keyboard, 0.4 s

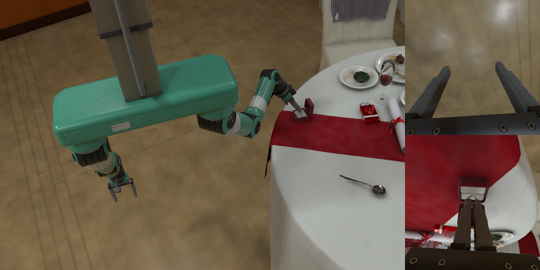R 243 1390 1504, 50 86 13, -22 -2 97, 4. L -554 1668 1318, 0 100 0, -97 0 -23, 80. Base. Camera 2195, -9 70 71, 99 12 0

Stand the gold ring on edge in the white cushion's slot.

R> d1 f5 x4
